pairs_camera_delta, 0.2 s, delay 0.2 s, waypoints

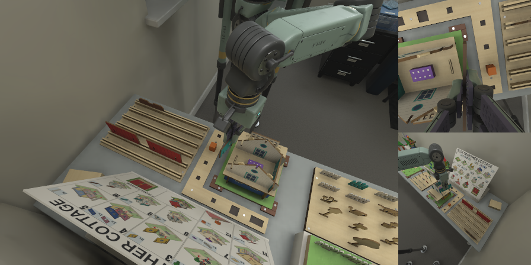R 87 9 514, 0 56 83, -79 -51 34, 3. Base. Camera 621, -1 -55 -83

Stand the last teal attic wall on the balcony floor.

position x=+22 y=+16 z=-8 rotation rx=-0.2 ry=-6.2 rz=-9.6 grip=-3 | base forward=+0 left=+0 turn_left=+0.0
